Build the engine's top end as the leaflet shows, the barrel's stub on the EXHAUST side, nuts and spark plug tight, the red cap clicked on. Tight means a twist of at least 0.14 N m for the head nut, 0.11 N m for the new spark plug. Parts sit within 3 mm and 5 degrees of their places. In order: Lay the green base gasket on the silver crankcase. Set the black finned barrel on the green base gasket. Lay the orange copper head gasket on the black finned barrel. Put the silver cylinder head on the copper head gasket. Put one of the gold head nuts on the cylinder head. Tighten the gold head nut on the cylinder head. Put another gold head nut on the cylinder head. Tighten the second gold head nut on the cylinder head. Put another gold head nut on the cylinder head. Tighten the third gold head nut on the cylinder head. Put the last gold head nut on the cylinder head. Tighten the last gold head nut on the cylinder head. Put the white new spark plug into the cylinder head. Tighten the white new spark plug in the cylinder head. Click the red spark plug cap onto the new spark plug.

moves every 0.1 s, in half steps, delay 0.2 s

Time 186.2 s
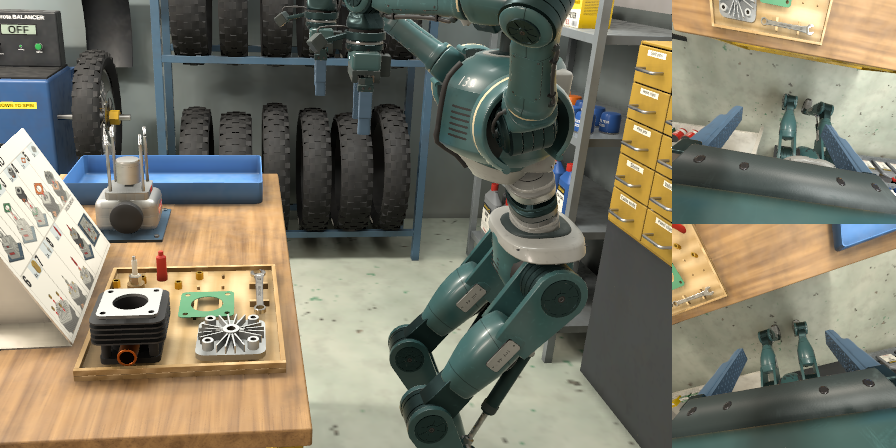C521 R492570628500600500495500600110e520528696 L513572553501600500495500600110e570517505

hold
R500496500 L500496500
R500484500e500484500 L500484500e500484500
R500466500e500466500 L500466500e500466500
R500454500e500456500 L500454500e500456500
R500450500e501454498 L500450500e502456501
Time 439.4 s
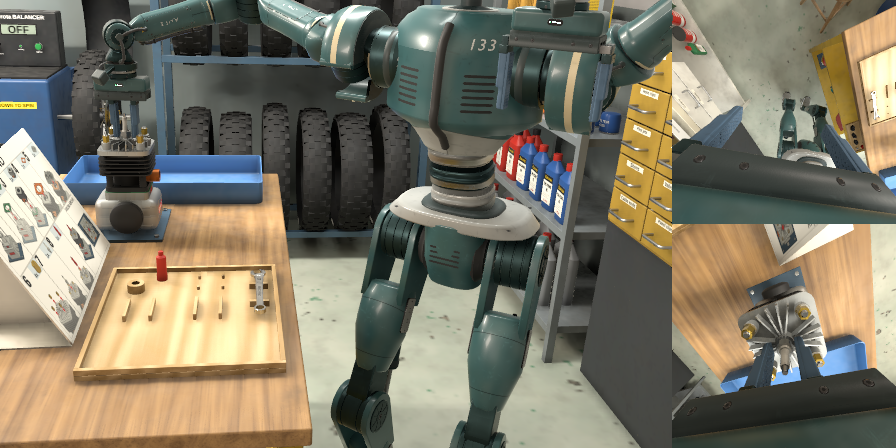C521 R385600633500600501401500490030e455527653 L571548478500600501413500550110e643493499

R500500500498384499500
R500500500498384499500e501516506
R500500500500384500500
R500500500500382500500
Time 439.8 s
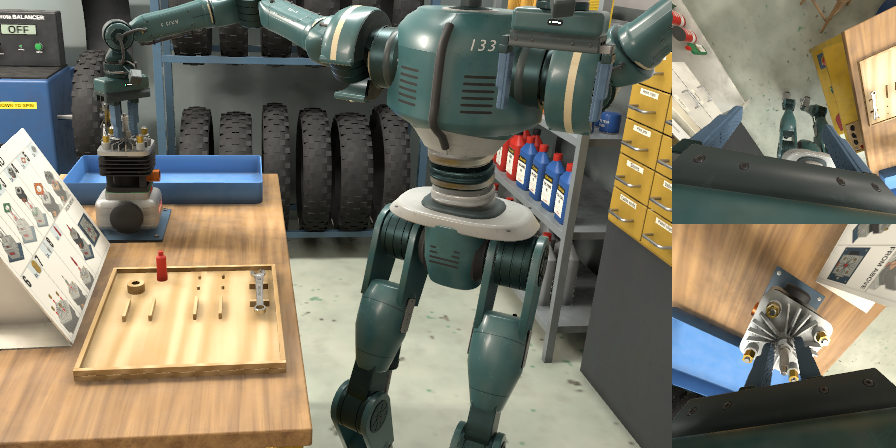C521 R385600633500600501444501417030e455529654 L571548478500600501413500550110e643493499

R500500500500382500500
R498500499500384500500
R498500499498384499500e502512504
R500500500498384499500
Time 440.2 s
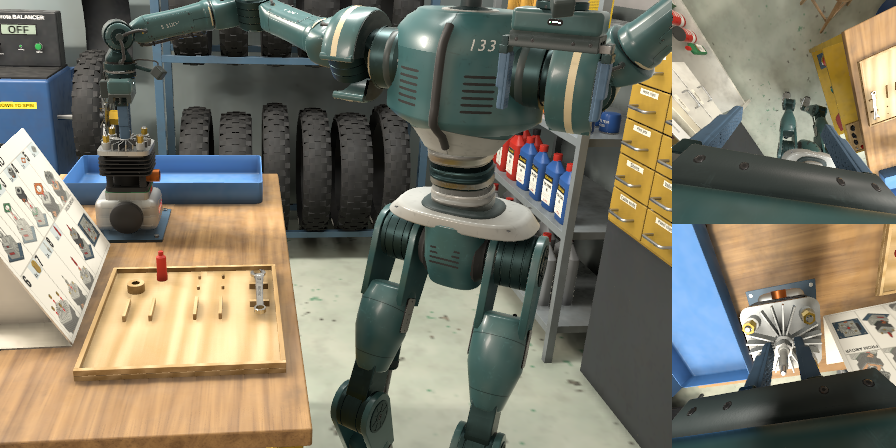C521 R385600633500600502528501404030e455531654 L571548478500600500413500550110e643493499

R500500500500384500500
R500500500500382500500
R500498500498382499500
R500500500498384499500e502512504
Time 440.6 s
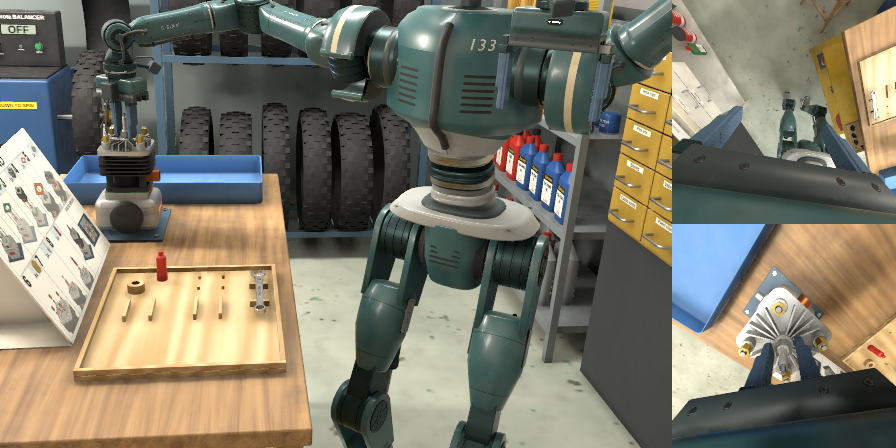C521 R385600633500600502592501460030e455533655 L571548478500600500413500550110e643493499

R500500500498384499500
R500500500500382500500
R500500500500384500500
R500500500500384500500
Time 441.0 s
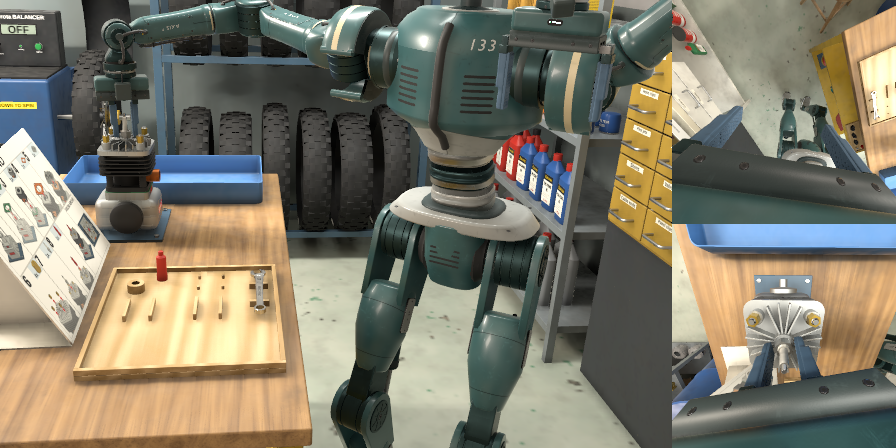C521 R385600633500600501589499545030e455535655 L571548478500600500413500550110e643493499

R500500500498384499500e499512502
R500500500498390499470
R500500500500430500500
R500500500500472500500
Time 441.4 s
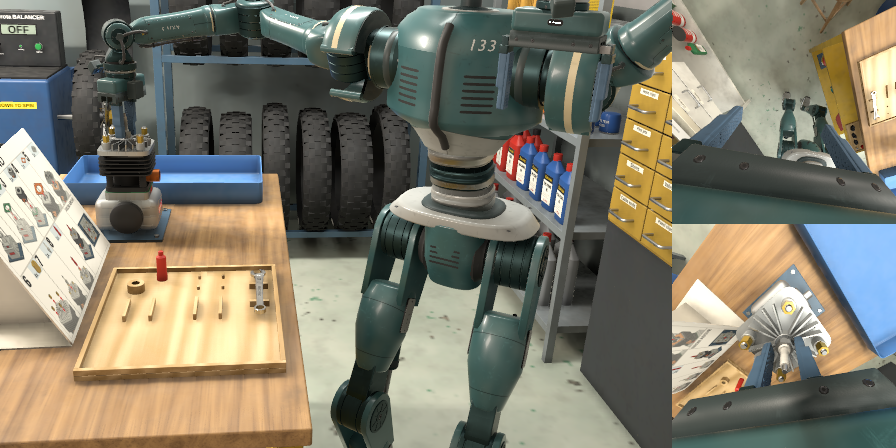C521 R385600633500600501524499597029e455536656 L571548478500600501413500550110e643493499

hold
hold
R501500498500546500500
R501500498500590500500
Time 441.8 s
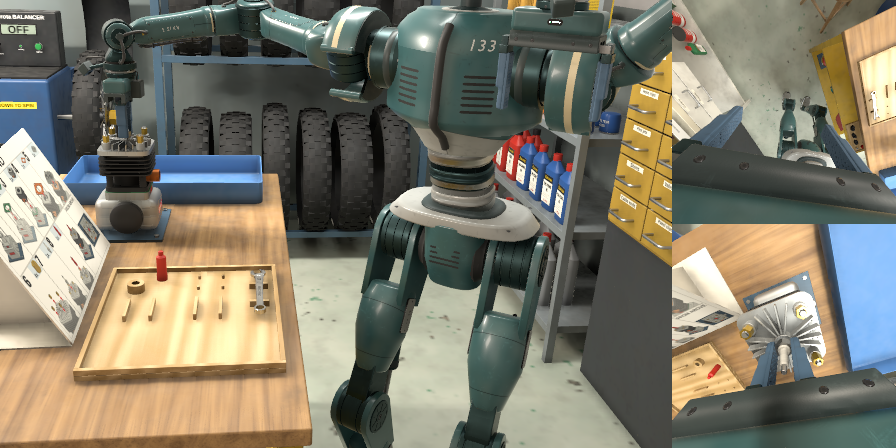C521 R385600633500600501502499600020e455536656 L571548478500600500413500550110e643493499

R501500498500608500500e500498500
R501500498500608500500
R501500498500610500500
R501500498502610501500
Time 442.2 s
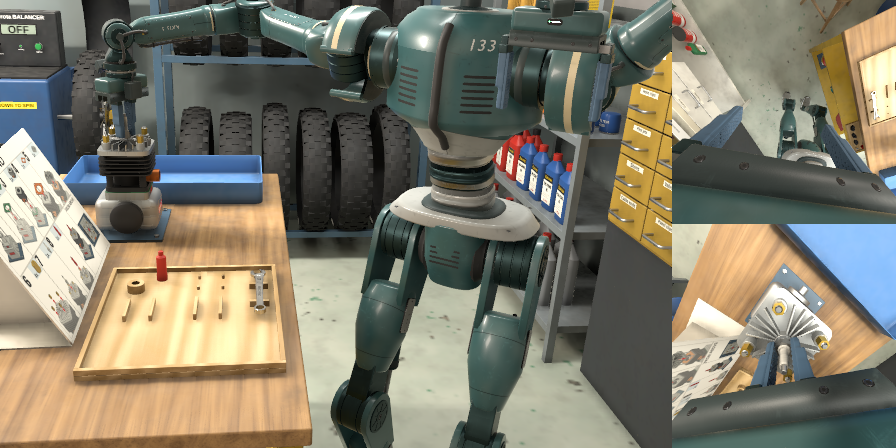C521 R385600633500600501552499586020e455535656 L571548478500600500413500550110e643493499

R501500498502610501500e498498499
R501500498500604500500
R501500498500580500500
R501500498500552500500
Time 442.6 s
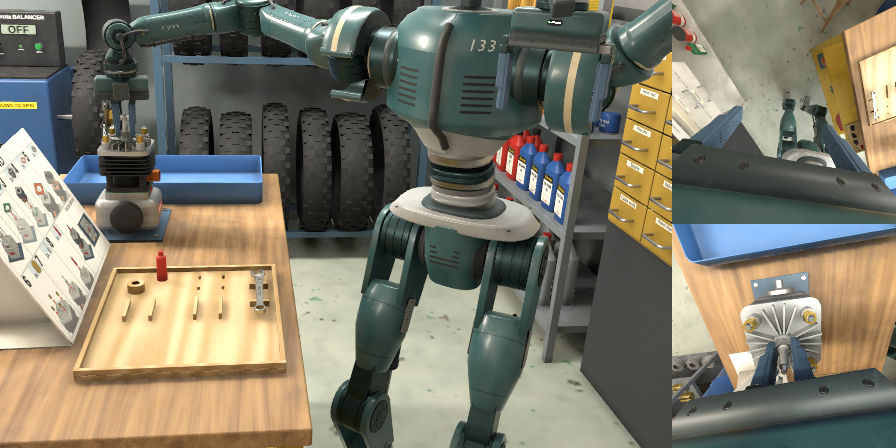C521 R385600633500600501599500512020e455534655 L571548478500600500413500550110e643493499

R501500498500540500500
R501500498500538500500
R501500498500536500500
R501500498500542500500
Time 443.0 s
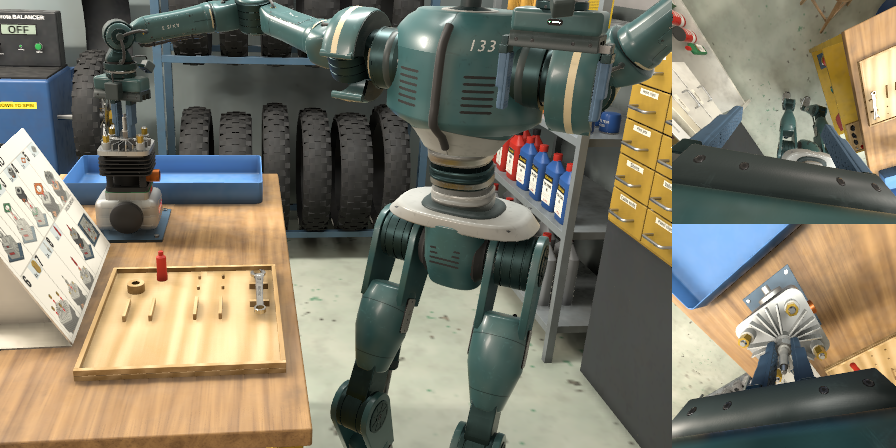C521 R385600633500600501596501472020e455533655 L571548478500600500413500550110e643493499

R501500498500566500500e497504500
R501500498500594500500
R501502498500608500500
R501502498501610498500
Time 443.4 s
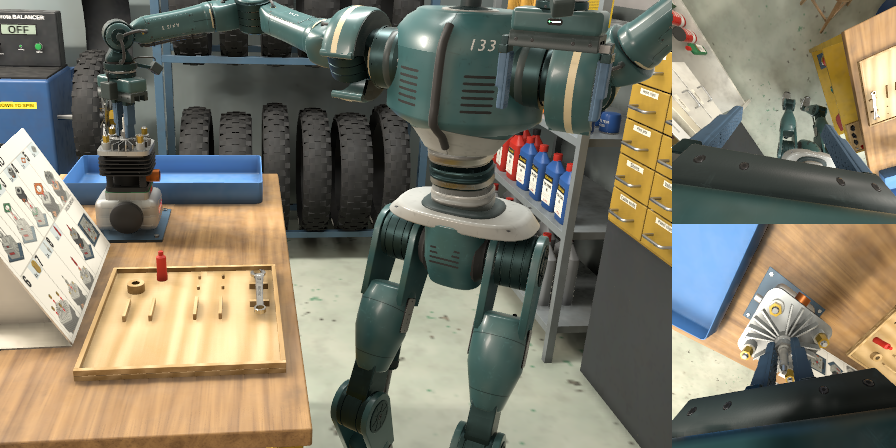C521 R385600633500600501582501443020e455533655 L571548478500600500413500550110e643493499

R501502498501608498500
R501502498500610500500e501494498
R501502498500610500500
R501502498501608498500
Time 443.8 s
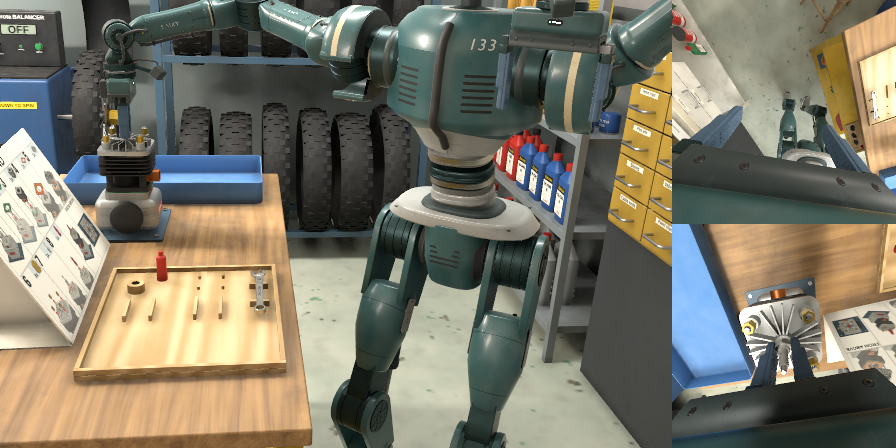C521 R385600633500600501505501400020e455531654 L571548478500600500413500550110e643493499

R501502498500608500500e498498499
R501502498500608500500
R501502498501608498500
R501502498501604498500
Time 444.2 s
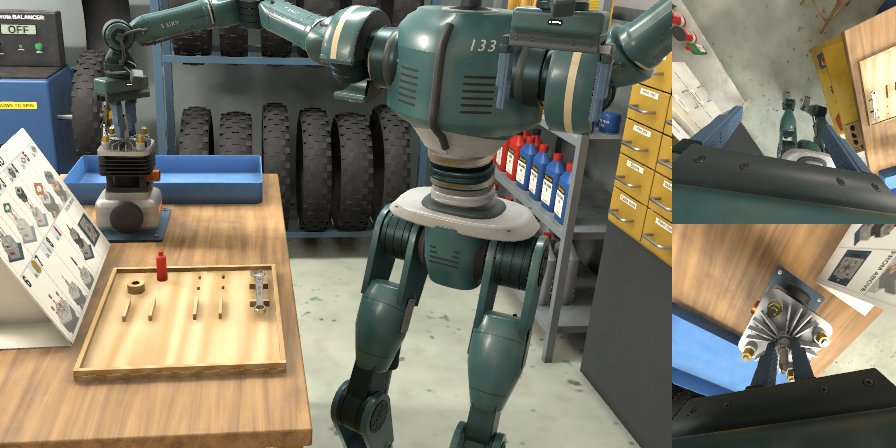C521 R385600633500600501431500428020e455530654 L571548478500600500413500550110e643493499

R501502498501580498500
R501502498501554498500
R503502500501542498500
R503502500501536498500
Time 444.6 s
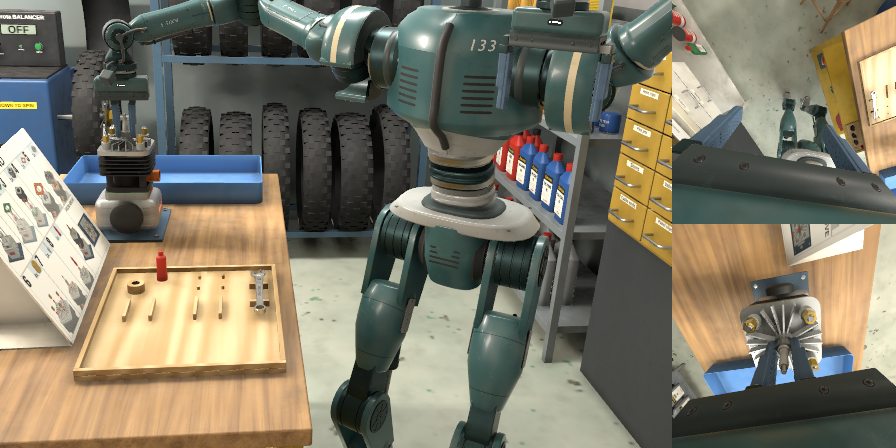C521 R385600633500600501401500486020e455528653 L571548478500600500413500550110e643493499

R501502498501528498500e502504501
R501502498501518498500
R501502498501512498500
R503502500501512498500
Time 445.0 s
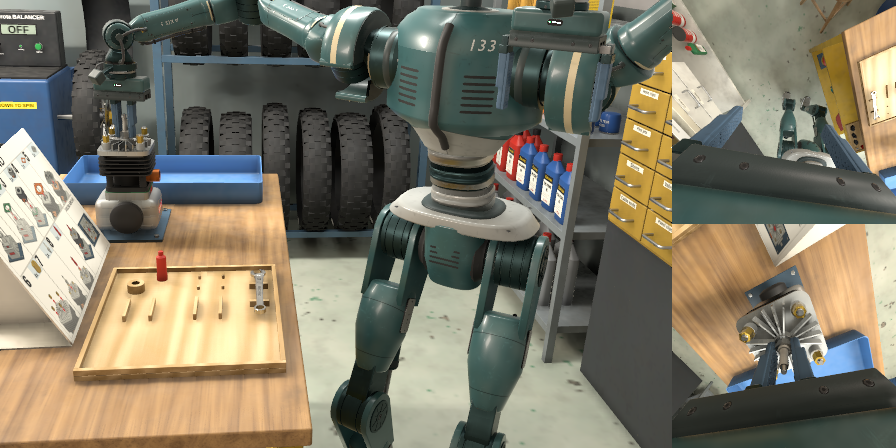C521 R385600633500600501401500510020e455527653 L571548478500600500413500550110e643493499

R503502500500512500500
R503502500500512500500
R501502498501512498500
R501502498501512498500
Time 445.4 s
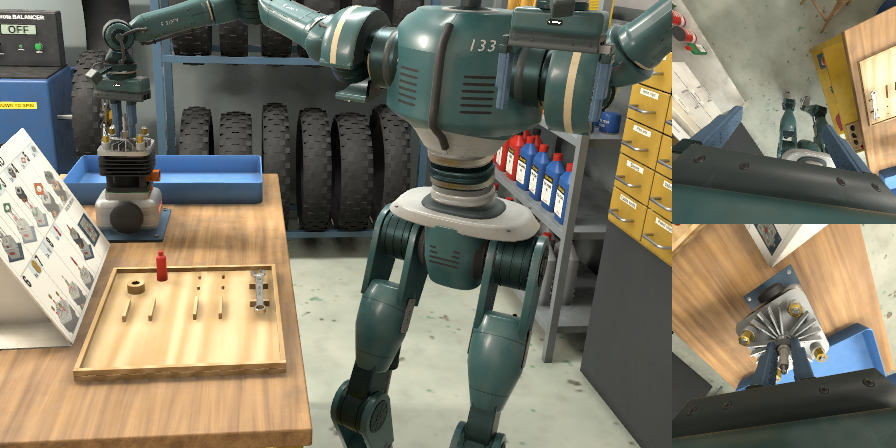C521 R385600633499600501402499519020e455527653 L571548478500600500413500550110e643493499

R501502498500512500500
R500500500500496500500
hold
hold
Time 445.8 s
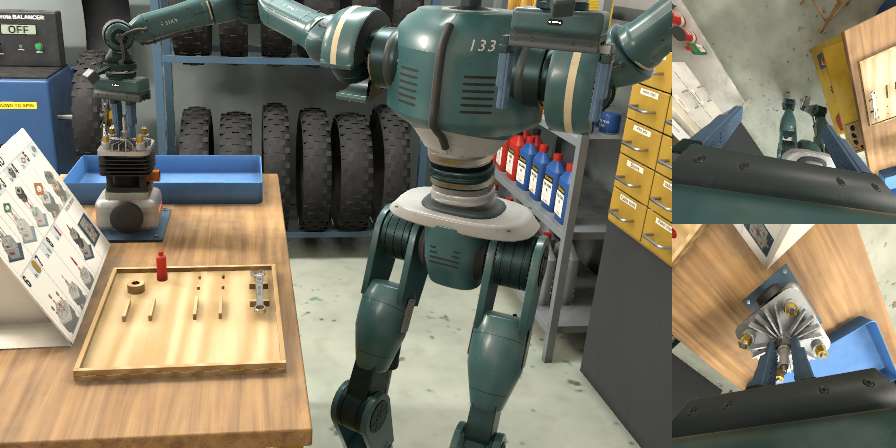C521 R385600633500600501404499527020e455527653 L571548478500600500413500550110e643493499

hold
hold
R500500500500512500500
R500500500500524500500
R500500500500530500500
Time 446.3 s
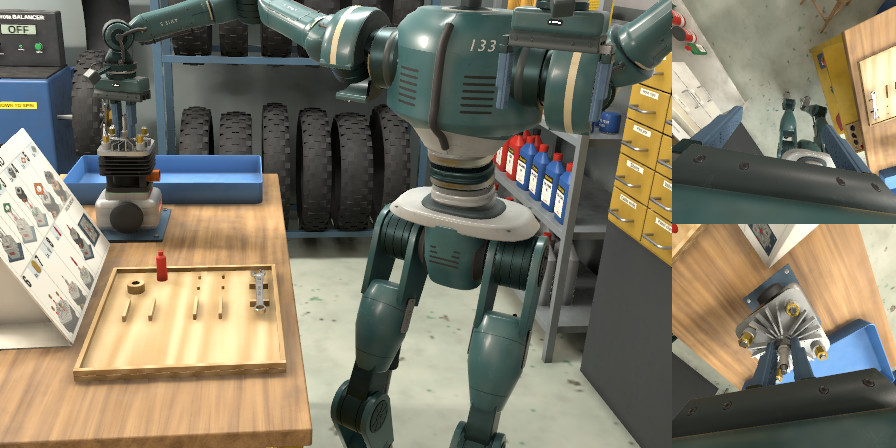C521 R385600633500600501403499525020e455527652 L571548478500600500413500550110e643493499

R500500500500528500500
R500500500500518500500
hold
hold
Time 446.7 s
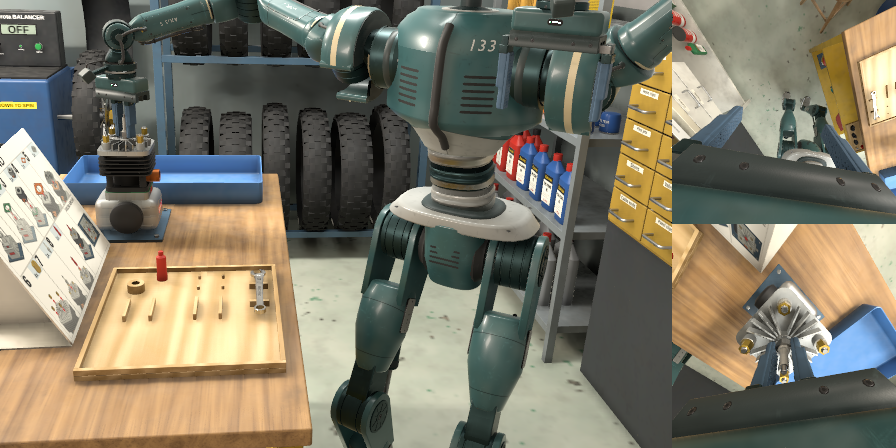C521 R385600633500600501410499543020e454526652 L571548478500600500413500550110e643493499

R500500500500502500512
hold
hold
hold
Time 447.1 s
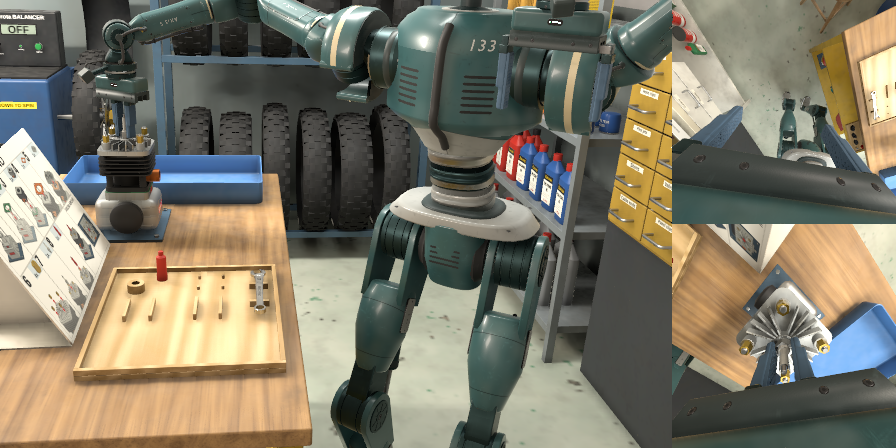C521 R385600633500600501410499544020e454526652 L571548478500600500413500550110e643493499

R500496500
R500476500
R500452500
R500428500
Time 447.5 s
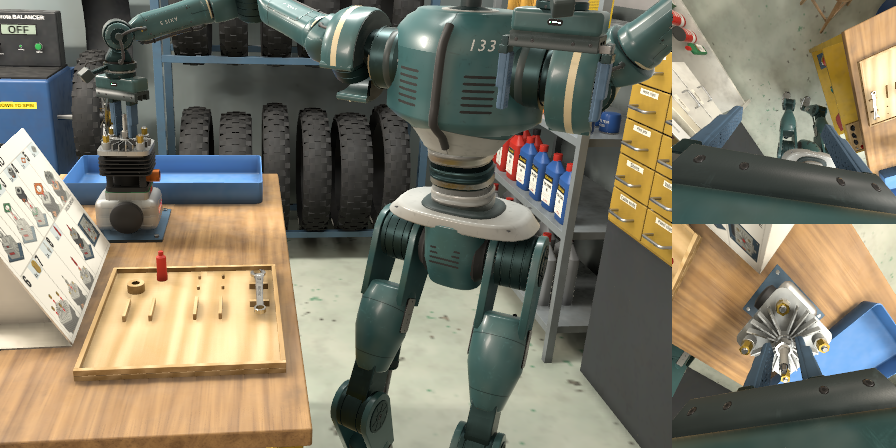C521 R385599633500600501411499545032e454526652 L571548478500600500413500550110e643493499

R503416492500496500500e510482502
R518430464500484500500e511486505
R534458431500470500500
R544492409500462500500
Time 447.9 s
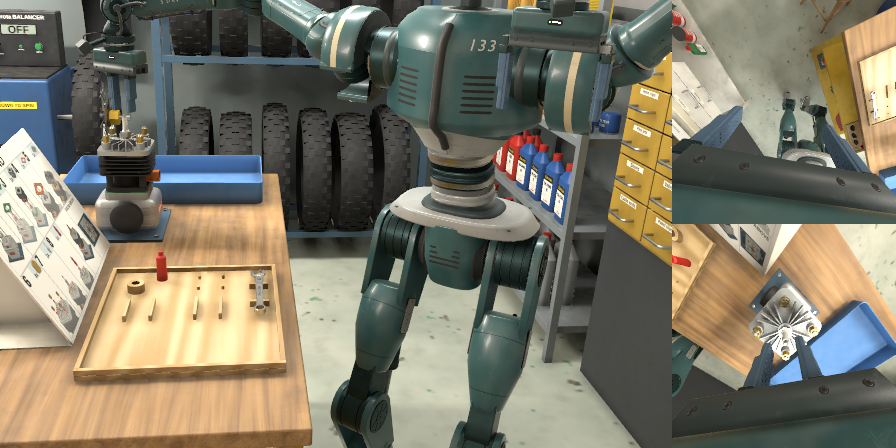C521 R385585633500600501410499544032e456523653 L571548478500600500413500550110e643493499

R550518401500456500497
R549542400498454499500
R544556406498454499500
R544568413498454499500
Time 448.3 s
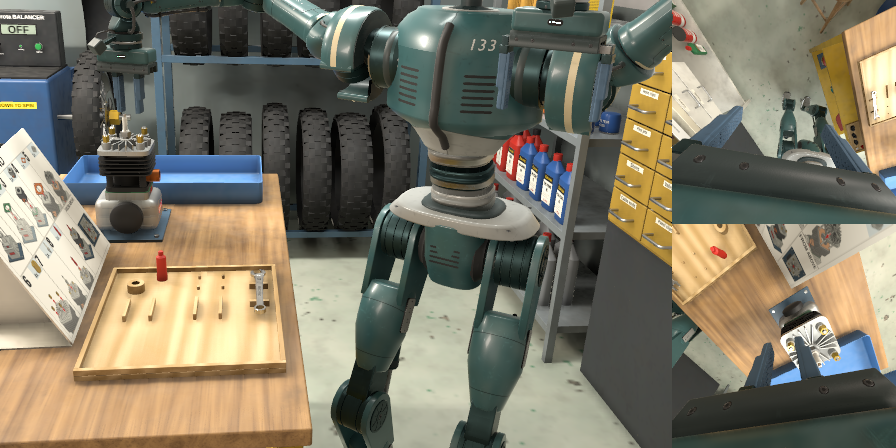C521 R395583612499600502401499514029e457521653 L571548478500600500413500550110e643493499

R543576418498454499500e468538480
R539580420498456499500
R538580422498456499497
R540582423498456499500
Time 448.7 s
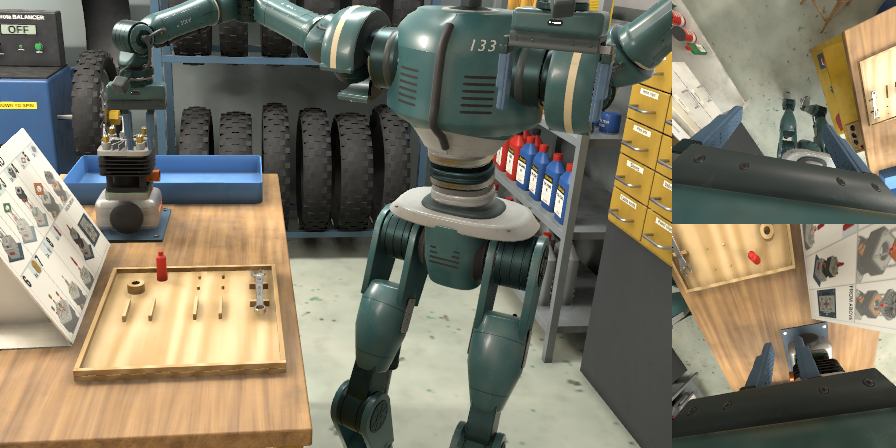C521 R404599593499600501402500479029e452526649 L571548478500600501413500550110e643493499

R538582422500456500496
R537580423500456500500
R536576428497458500500
R532566437497464500500
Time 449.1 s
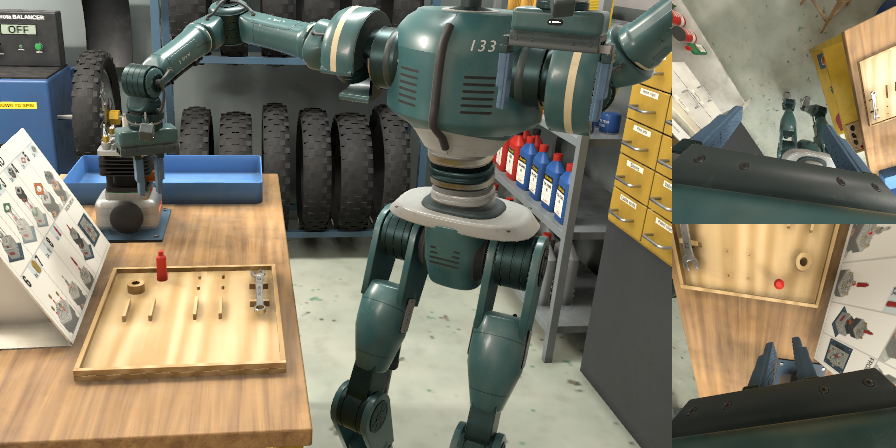C521 R412617576500600501415500448024e443538641 L571548478500600500413500550110e643493499

R527554448500472500500
R517536465500480500500
R509522480500488500500
R505510489500494500500
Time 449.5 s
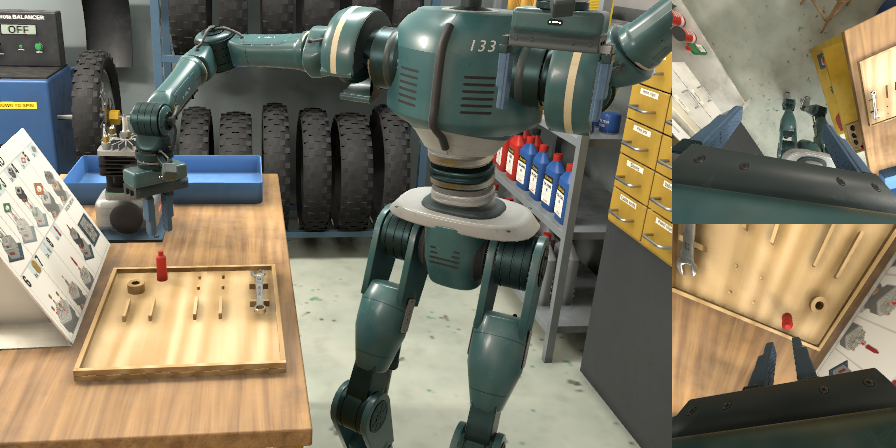C521 R418630563500600500430500428024e437552632 L571548478500600500413500550110e643493499

R502506494
R500502497
hold
R500500500500498500500
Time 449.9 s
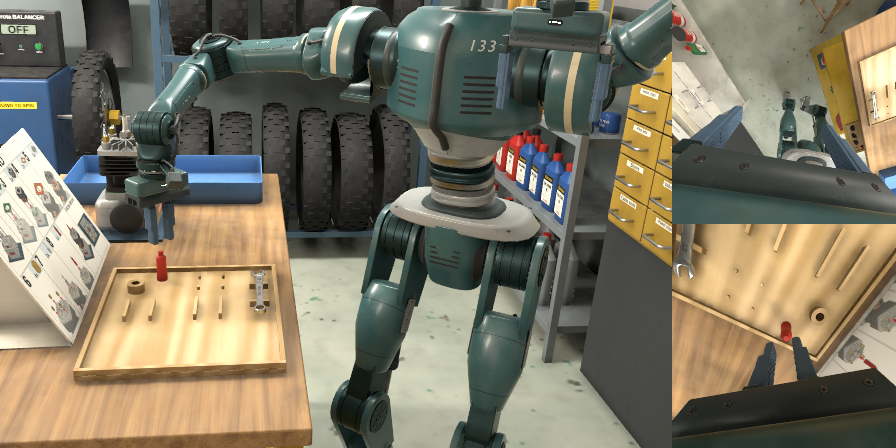C521 R419633560500600500433500425024e437555629 L571548478500600500413500550110e643493499

hold
hold
R498516499
R500530497
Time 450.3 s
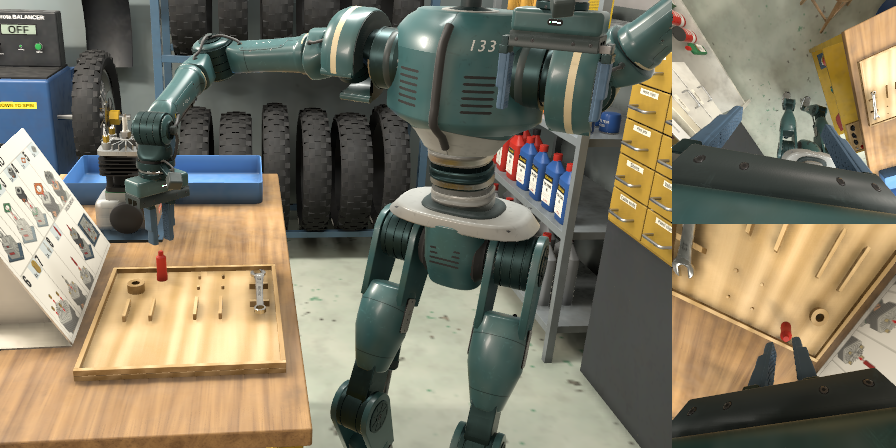C521 R419633560500600500434500425024e437555629 L571548478500600500413500550110e643493499

R500530497
R501522498
R500512500
R500506500
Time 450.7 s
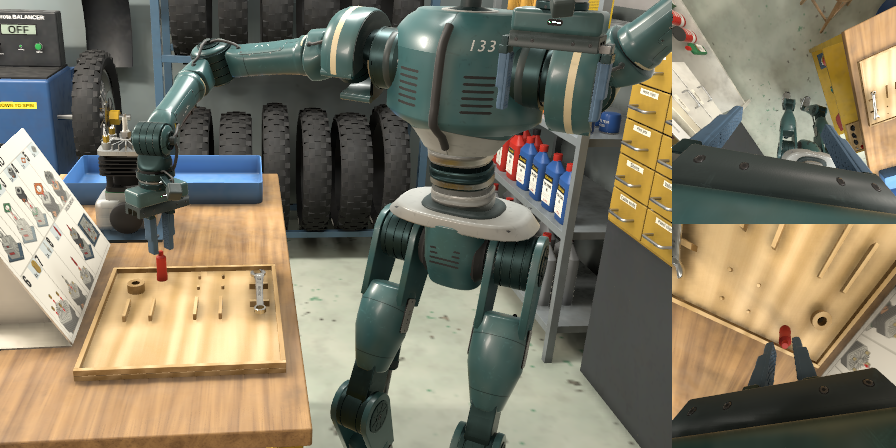C521 R419638560500600501434501425024e436558628 L571548478500600500413500550110e643493499

hold
R500502500499500502476
hold
hold
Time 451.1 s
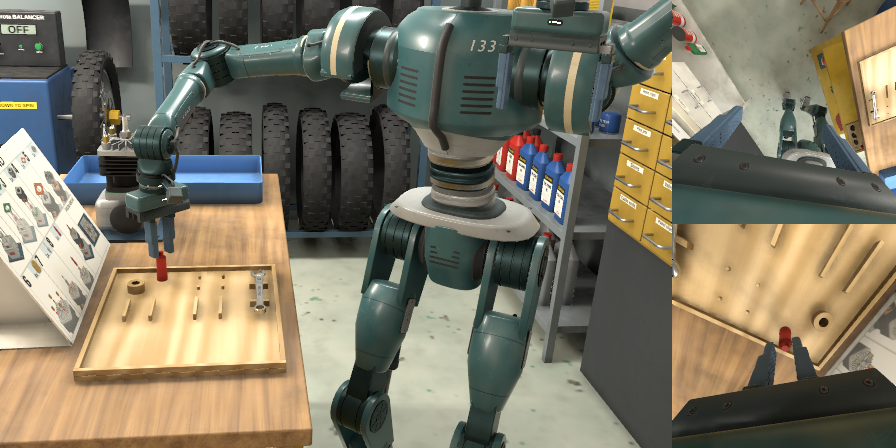C521 R419639560500600500434500425024e436558628 L571548478500600500413500550110e643493499

hold
hold
hold
hold
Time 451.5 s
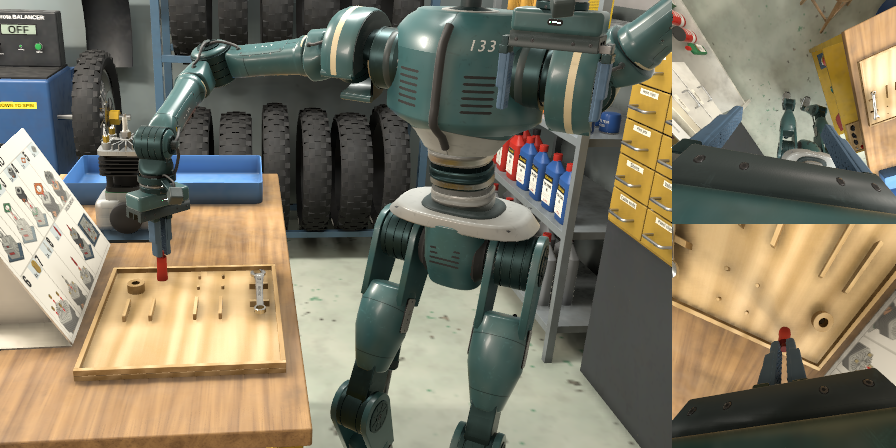C521 R419639560500600500434500425008e436558628 L571548478500600500413500550110e643493499

hold
R500476500
R499450502
R493424510
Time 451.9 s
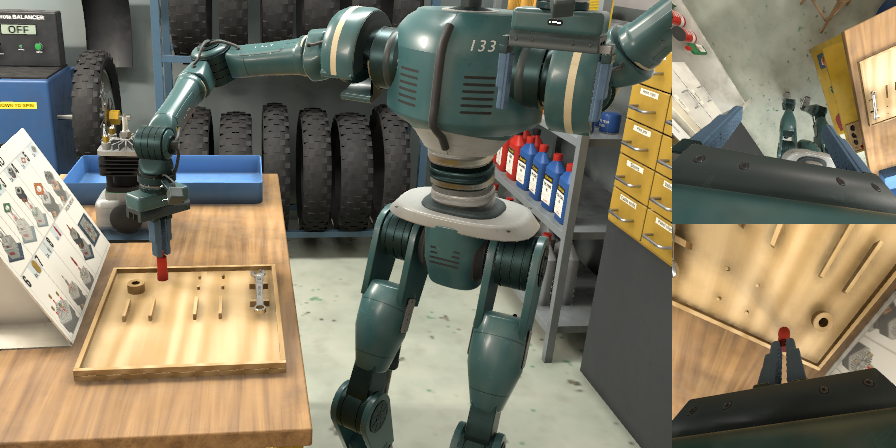C521 R419639560500600500434500425008e436558628 L571548478500600500413500550110e643493499

R489410522501500498500
R481406541
R471410558
R466414569
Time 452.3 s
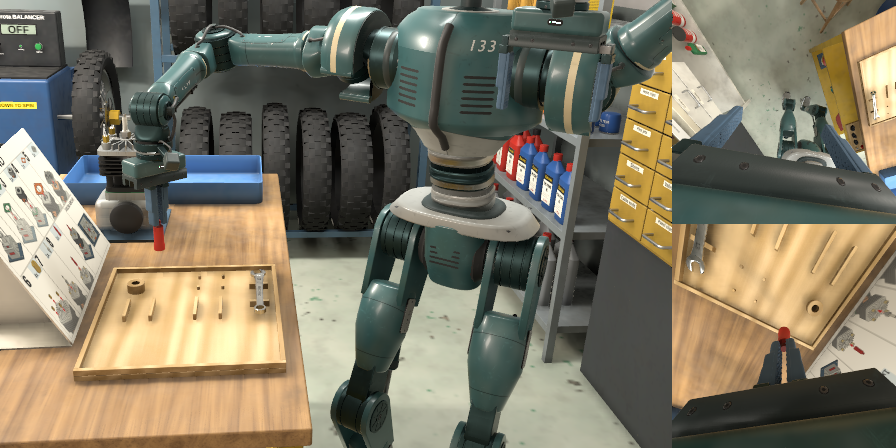C521 R417622563500600500434500425008e437551632 L571548478500600500413500550110e643493499

R463418574
R460420577e536450543
R462418578
R462418578
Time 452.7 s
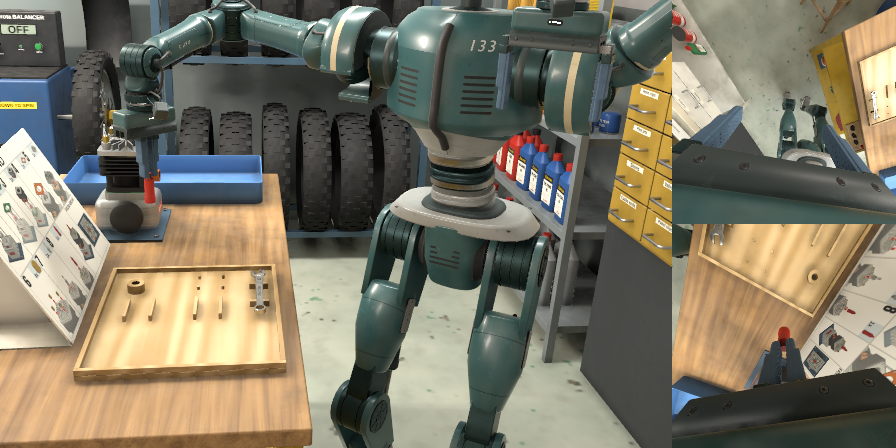C521 R410603579500600500434500425008e444536642 L571548478500600501413500550110e643493499

R462420576
R462420576
R459422579502500501500
R459428583e516486511
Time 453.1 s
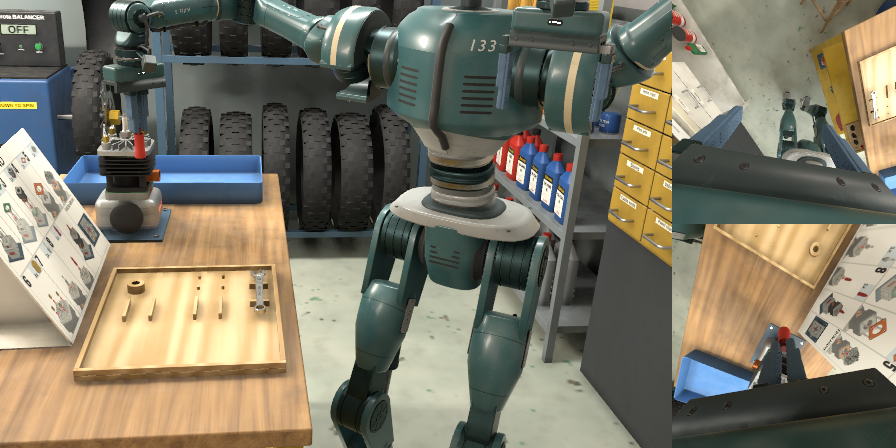C521 R402585596500600500434500425009e452528650 L571548478500600500413500550110e643493499

R456436587e511492508
R452452593e507496505
R452470596e500498500
R459488586e497500498
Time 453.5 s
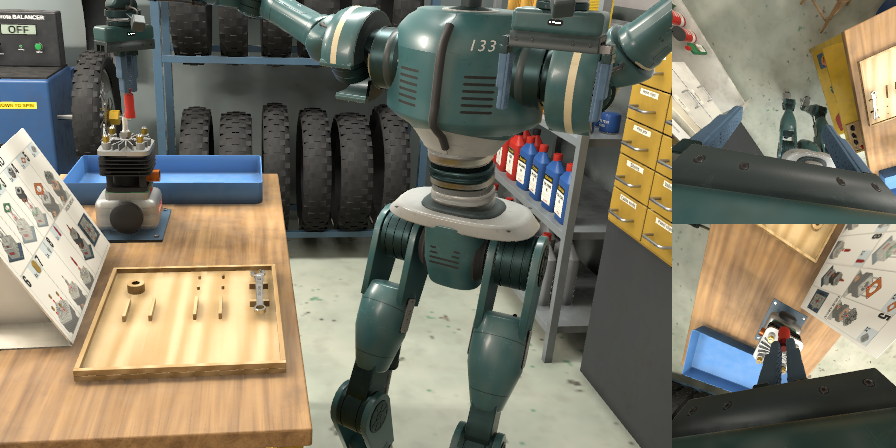C521 R393570614500600500434500425009e456524653 L571548478500600501413500550110e643493499

R467502567e495502497
R478514541e494508498
R489518519e497506500
R497516505
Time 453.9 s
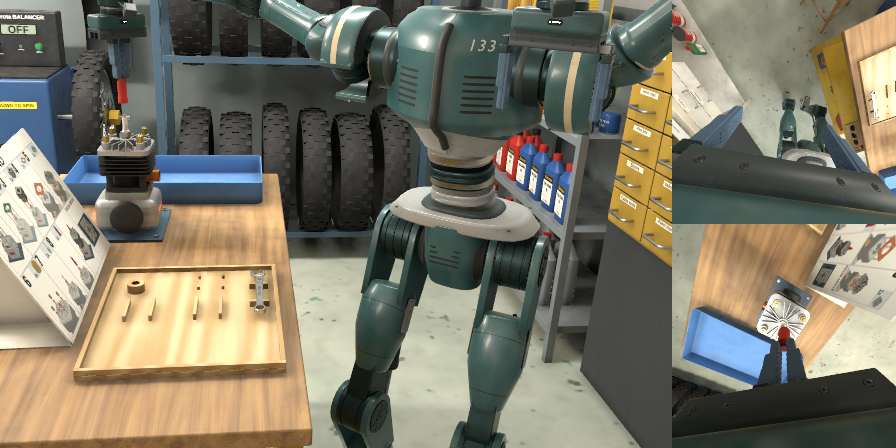C521 R385567631500600501434501425009e456525653 L571548478500600500413500550110e643493499

R499508502
R500504500
hold
hold
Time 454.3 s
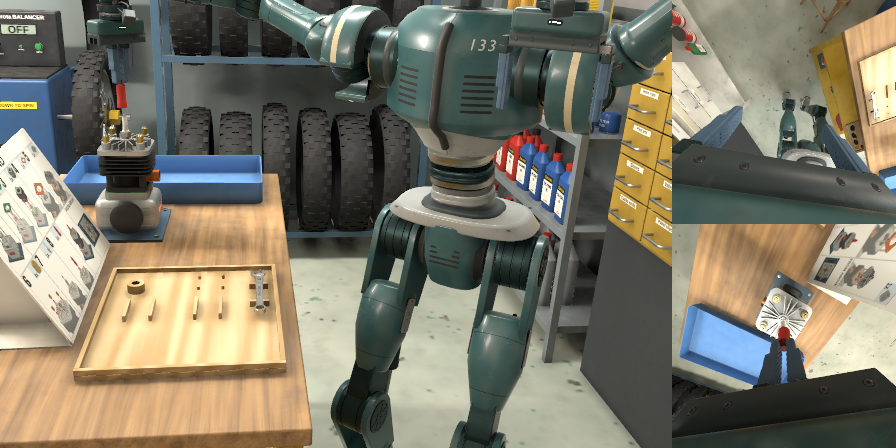C521 R384570633500600501434501425009e455525653 L571548478500600500413500550110e643493499

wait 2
R501502498
R503504500
R502506501
R502508501
R502508501
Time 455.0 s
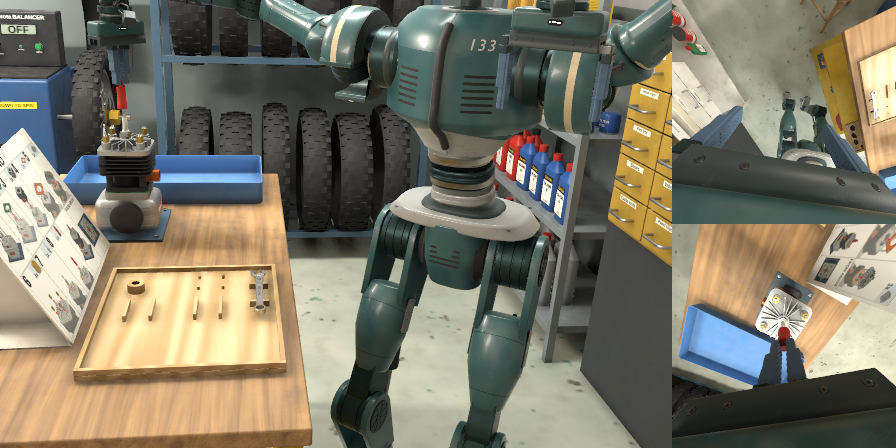C521 R384571633500600501434501425009e456525653 L571548478500600500413500550110e643493499

R503508502
R502508501
R502510501
R500510500
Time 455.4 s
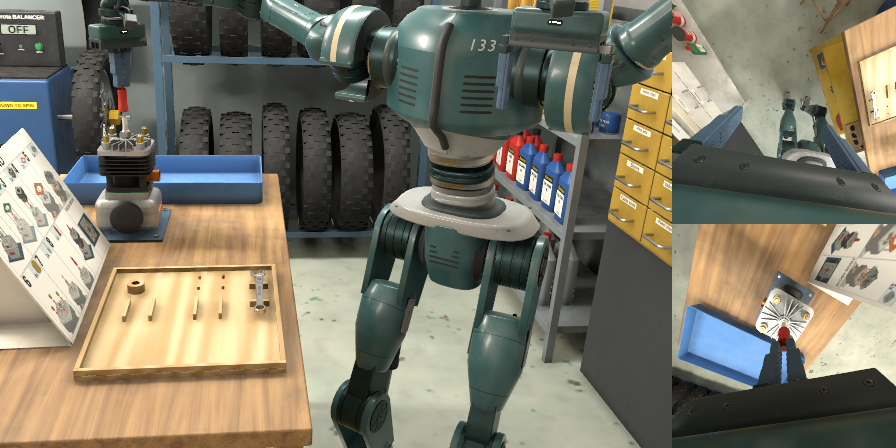C521 R385573633500600501434501425009e456526654 L571548478500600500413500550110e643493499

R500510500
R500510500
R500510500
R500510500
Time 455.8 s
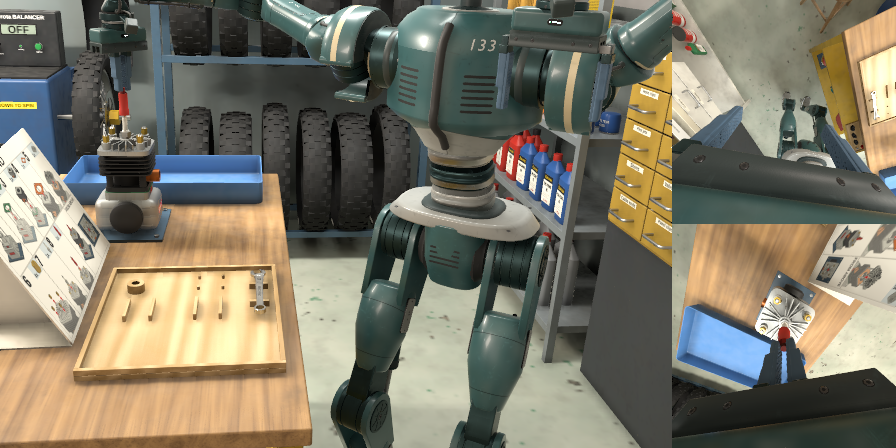C521 R385575633500600501434501425009e456526654 L571548478500600500413500550110e643493499

R500510500
R500510500
R500510500
R500512500
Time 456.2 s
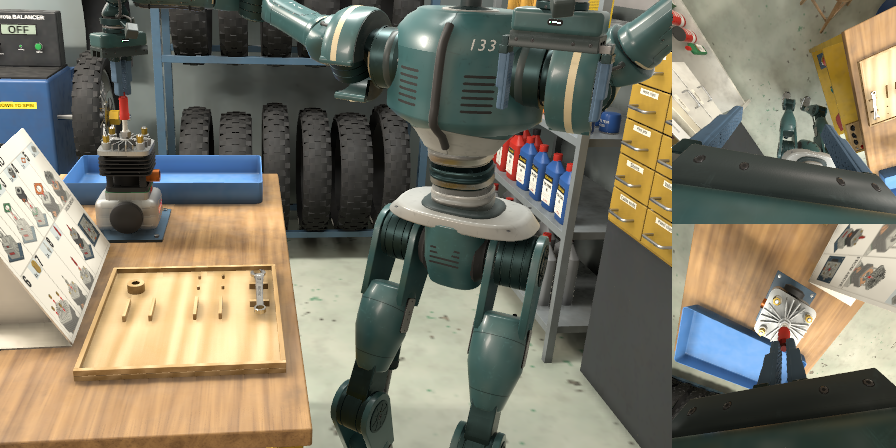C521 R385577633500600501434501425009e456526654 L571548478500600500413500550110e643493499

R500512500
R500510500
R500510500
R500510500
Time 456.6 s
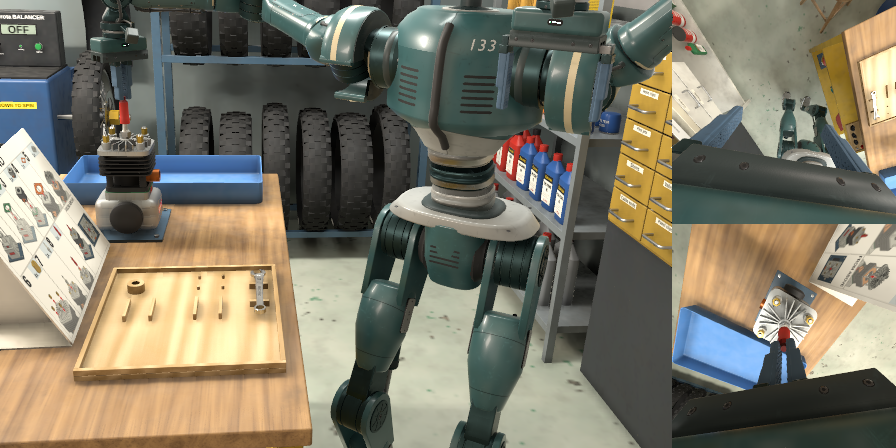C521 R385580633500600501434501425009e457526654 L571548478500600500413500550110e643493499

R500510500
R500512500
R500512500
R502510501
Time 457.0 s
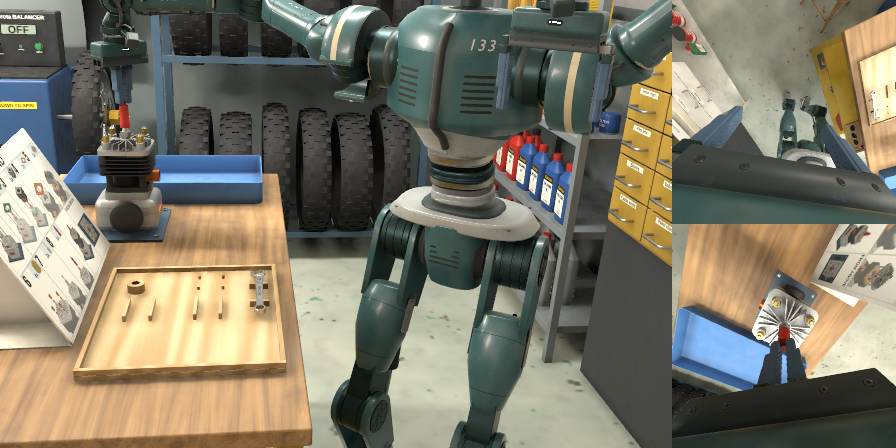C521 R385582633500600501434501425009e456527654 L571548478500600500413500550110e643493499

R502512501
R500500500
hold
hold
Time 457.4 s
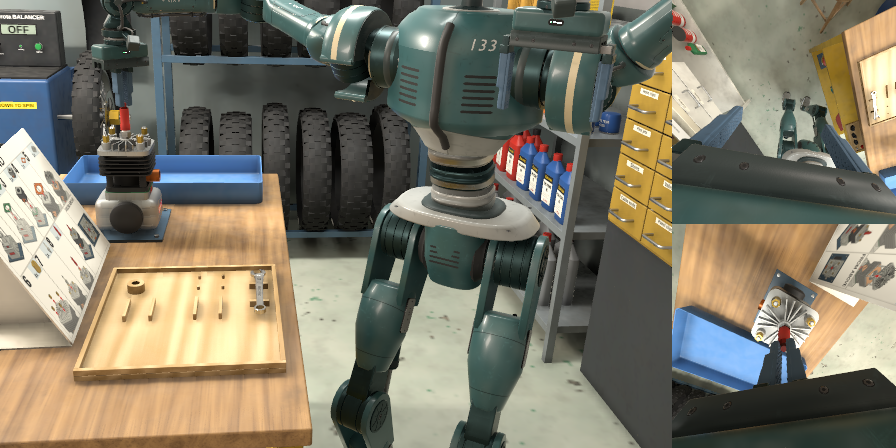C521 R385583633499600501434500425009e457527655 L571548478500600500413500550110e643493499

hold
hold
hold
R500506500
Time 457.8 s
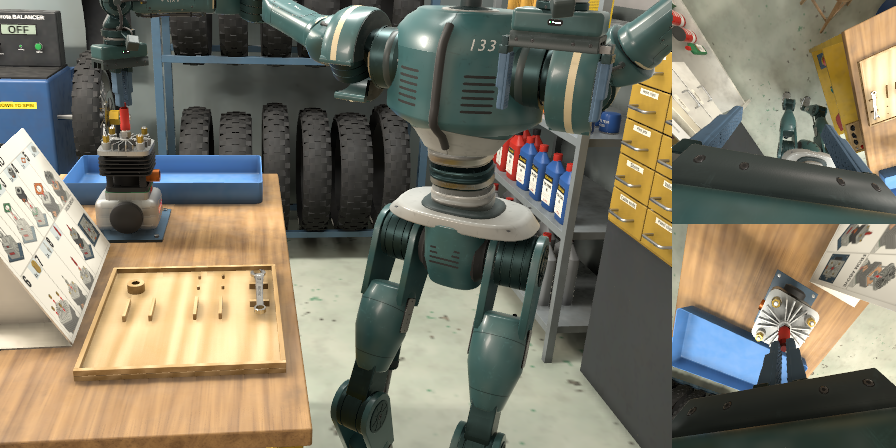C521 R385583633500600501434501425009e456527654 L571548478500600500413500550110e643493499

R500510500
R500514500
R499520502501500498500
R499524502
R499528502
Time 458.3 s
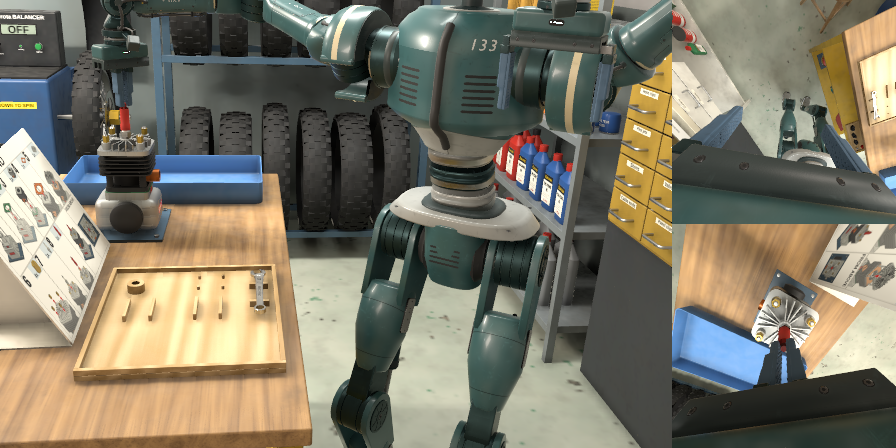C521 R385583633499600501434500425009e457527654 L572548478500600500413500550110e643493499

R500530500
hold
R500528500
hold
hold
